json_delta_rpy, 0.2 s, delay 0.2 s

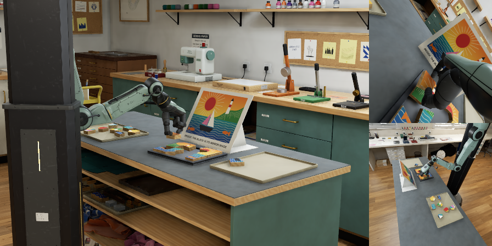R 351 -445 68, -10 -16 -98, 85 -53 0, 21, tips 23 28 129, 23 83 131, 8 54 76, -13 51 68. Base. Camera -2019 -658 599, 98 7 -20, 7 -100 0

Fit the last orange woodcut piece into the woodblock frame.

{"arm": {"position": {"x": -17.0, "y": -36.4, "z": -8.9}, "grip": 0.05}}
